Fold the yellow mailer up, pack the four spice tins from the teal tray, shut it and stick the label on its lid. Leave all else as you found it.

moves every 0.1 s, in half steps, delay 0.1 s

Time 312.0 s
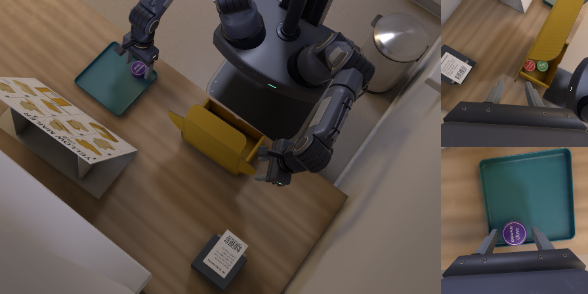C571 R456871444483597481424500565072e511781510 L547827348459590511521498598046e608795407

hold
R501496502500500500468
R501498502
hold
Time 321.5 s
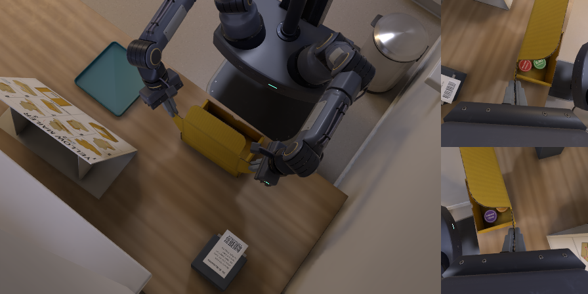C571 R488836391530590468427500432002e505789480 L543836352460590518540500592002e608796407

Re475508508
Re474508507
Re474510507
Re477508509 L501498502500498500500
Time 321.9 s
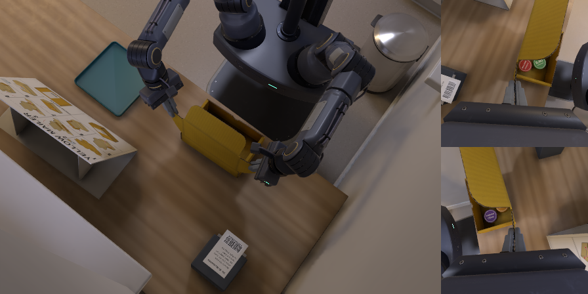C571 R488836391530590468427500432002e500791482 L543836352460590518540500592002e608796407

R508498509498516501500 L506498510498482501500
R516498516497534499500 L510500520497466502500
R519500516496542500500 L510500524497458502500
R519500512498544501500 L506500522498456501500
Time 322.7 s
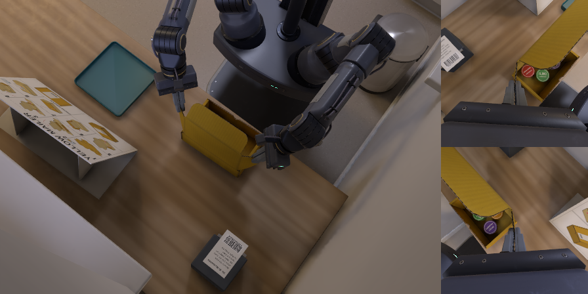C571 R493836394509589455403497475002e505784496 L545836358454589494491502600002e620786422

R513500499497542499500 L494500513499458503500
R511500496497542499500 L493500511499458503500
R512500493497542499500 L489500509499458503500
R512500493497542499500 L489500509500456504500
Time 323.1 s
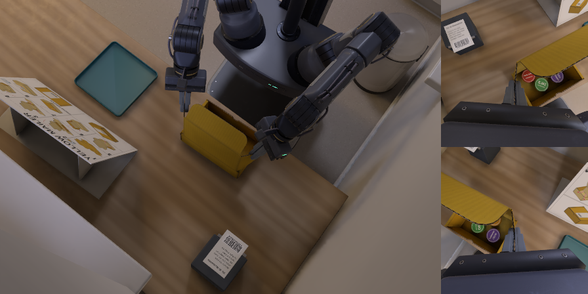C571 R495837394496588453400497504002e510782499 L544837360457588480463503593002e622783429

R512500493496542498500 L489500509500458504500
R511500491496542498500 L488500507500460504500
R510500489496542500500 L485500507499458505500
R510500489494542501500 L484502505499458505500e475494517
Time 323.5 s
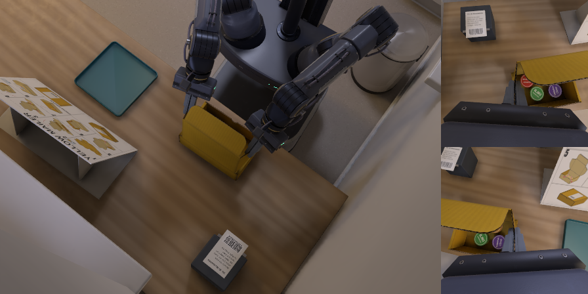C571 R497837392481587455407498536002e515781497 L541837361464587467435502576002e621781433

R508502490491540501500 L487502505498460508500e476494519
R508504490488536503500 L490504506493464511500
R507510500478522511500 L498512508481478516500
R506518510470504520500 L506518510471496522500
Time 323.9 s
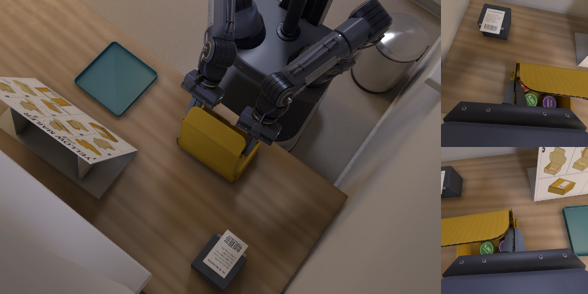C571 R499838389467584457421500562002e521781493 L538838362471584454415500553002e617780437

R506522517469494526500 L514522512467506522500
R507524519469490526500 L516524511466510521500
R506520517476492522500 L513520511472508515500
R505518513481496516500 L511516510478506511500
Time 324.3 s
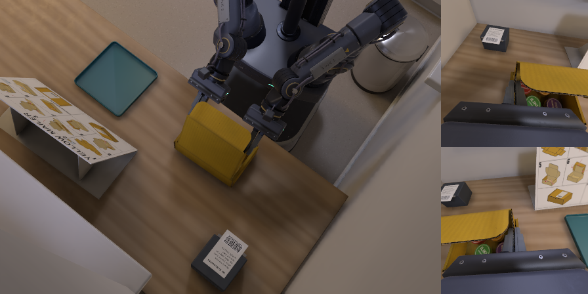C571 R501843392454562437419500559002e523779502 L540843364456562435417500556002e627779442

R503516510484498512500 L508514509483504510500
R503514510486498511500 L507514508485502509500
R502512511488498512500 L507514508486500508500
R503512510487498510500 L504512507488500507500
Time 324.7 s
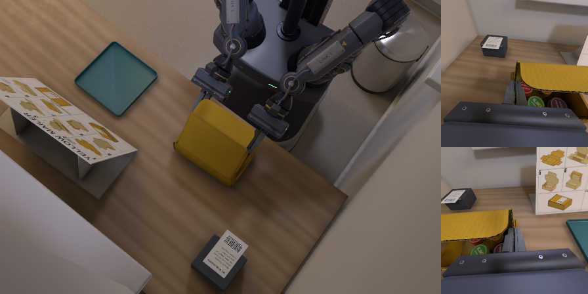C571 R502846394450549429418499557002e527778504 L542846366449549429419501559002e630779444

R502512508489500509500 L506512506490500506500
R504510507489500509500 L506512506488502507500
R502510508491500508500 L505510504488502507500
R501510506490500506518 L503510505491500508500
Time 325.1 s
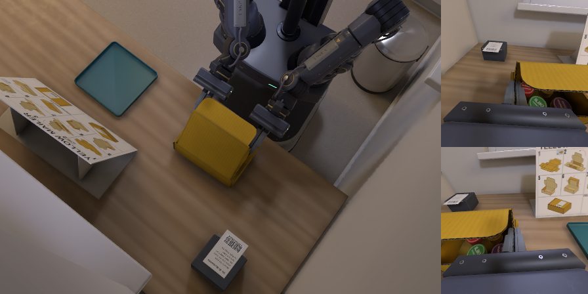C571 R502848395448539424417498556002e530778502 L543849367446539425420503560002e629779443

R503506505493500504500 L503506505494500506500
hold
hold
R502498503
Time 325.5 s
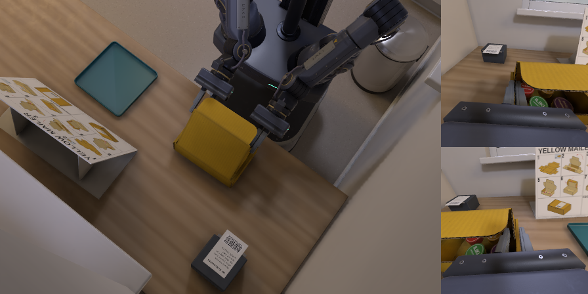C571 R503850396447534423417498556020e531778500 L543850367445534424420503560002e628779442

R514488524
R533478550
R523484549517496501500
R499498526542492503500
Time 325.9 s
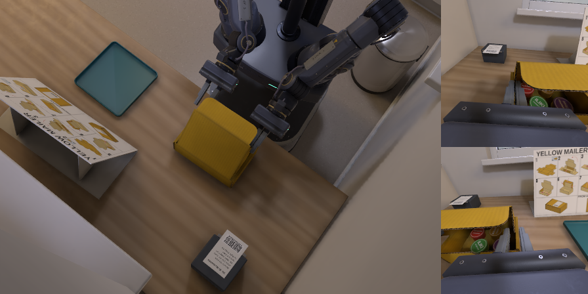C571 R507847403447536423417497555020e528778507 L543850367445534424420503560002e628779442

R486506511552488501500
R486508511554486500500
R485504514553484503500
R486498515553482503540
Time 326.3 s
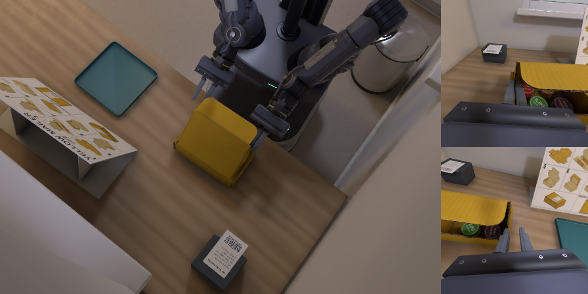C571 R504848405453562437413477542020e522778513 L543850367445534424420503560002e628780442

R486484515549472501540
R488466514541462499540
R489446513527452495540
R493432511514446492500
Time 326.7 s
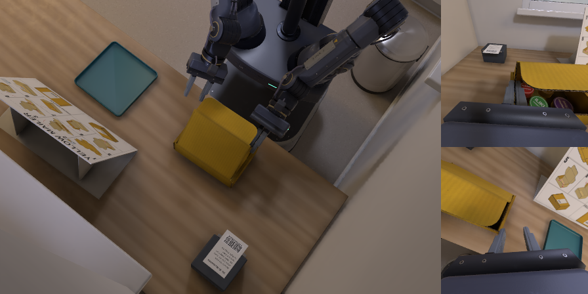C571 R501843408466580451406467511045e518779513 L543850367445534424420503560002e628780442

R501432502505444490500
R515438486504442488500
R539456460506444487500
R566476435504444484500
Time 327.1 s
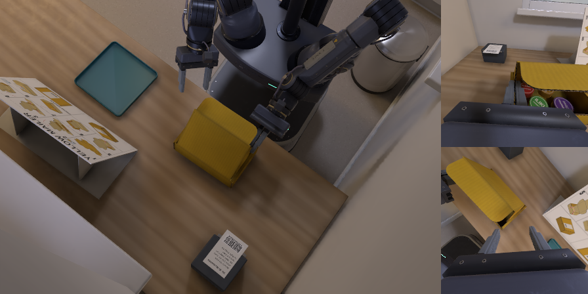C571 R502829407495585447408476470063e513780517 L543850367445534424420503560002e628780442

R582488418505444481500
R583490417505446481500
R584490419505446481500
R583488420504446479500e504540371
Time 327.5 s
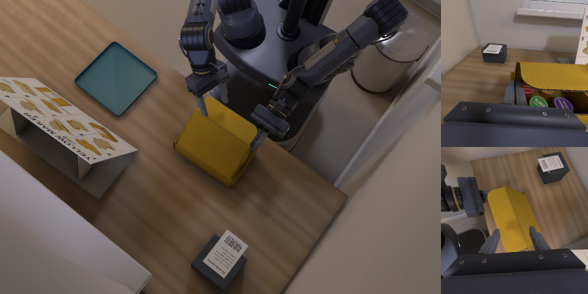C571 R519826389527586456426490434063e515781496 L543850367445534424420503560002e628780442

R559492443502462485500
R526496477500484493500
R506496499
hold
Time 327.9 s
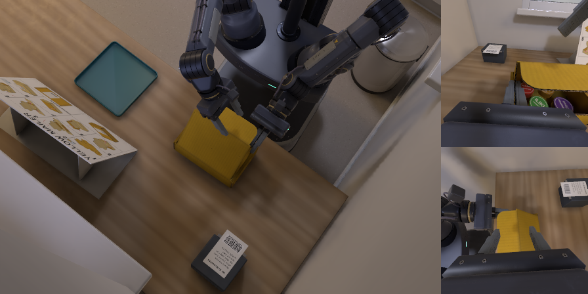C571 R529825379544583466442497418063e516788476 L543850367445534424420503560002e628780442

R501500502498500501500
hold
R499504503500500500500
R498524501505500497500
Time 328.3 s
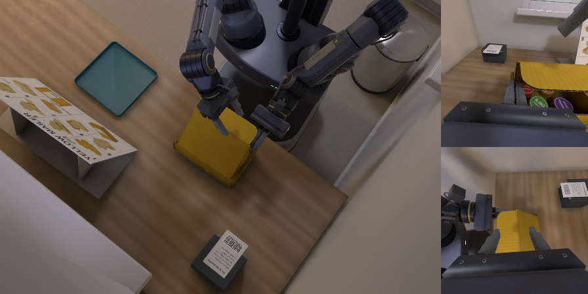C571 R530825379544583465442496418063e516788476 L543850367445534424420503560002e628780442

R500546500510500494500
R500556500511500491500
R498548501509500492483 L499500503500500500518
R498528501
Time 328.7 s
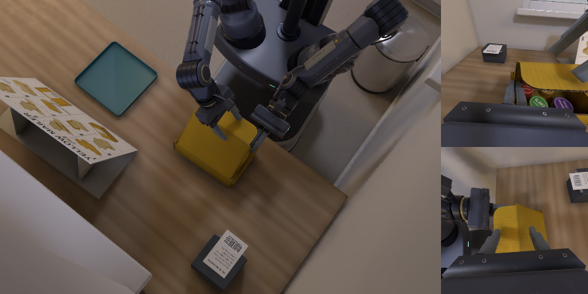C571 R529835379548583471443505418063e514789474 L543850367445534424420503560002e628780442

hold
R501500502500500500500
hold
hold
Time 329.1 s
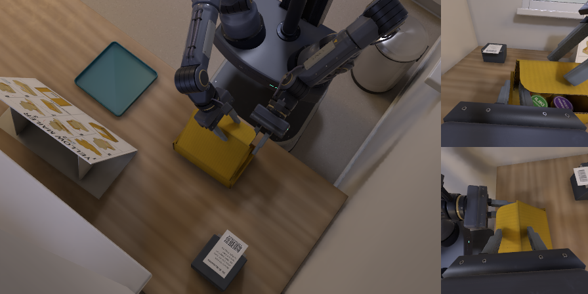C571 R529837379549583472443507418048e513790472 L543850367445534424420503560020e628780442

L505494509
L526480536
L545472552502500499480
L548484522511498496500
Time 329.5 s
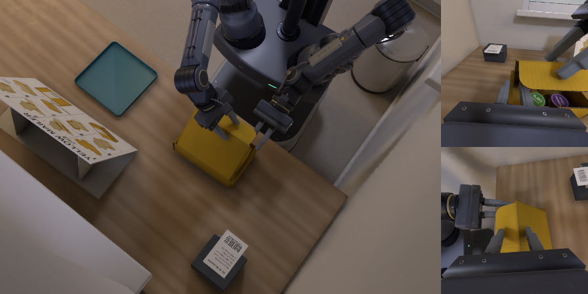C571 R529837379549583472443507418047e513790472 L547847372445535424420502560020e634780442

L541500483520498490500
L534504463522498489500
L531502465523498491500
L517502471522498494500
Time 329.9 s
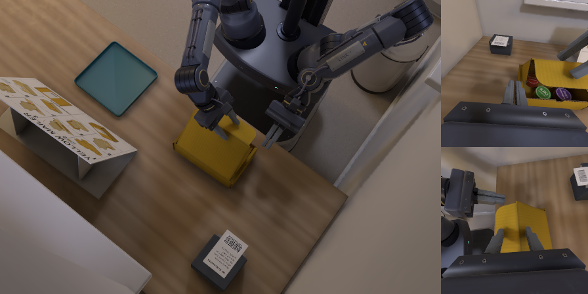C571 R529837379549583473443507418047e513790472 L555847369448548429419499558000e648784443

L500502477520500498500
L492500479518502499500
L495500480518502499500
L493500481518500499500
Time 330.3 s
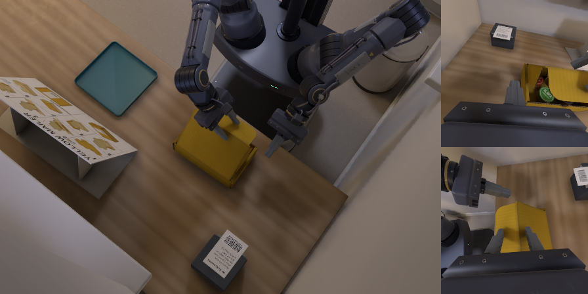C571 R529837379549583473443507418047e513790472 L556847363449559437419492558000e645783443

L491500477520500498500
L490500476522502498500
L485500472525504499500
L483500471528504500500
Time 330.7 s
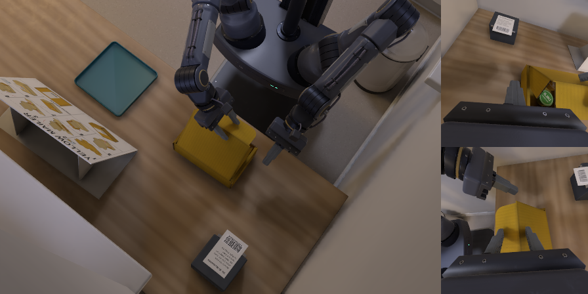C571 R529837379549583473443507418047e513790472 L554848358450568446419485556000e636781441

L480500470531504500500
L467504468539508500500
L450510467549514501500e401524424
L436516475551520504500
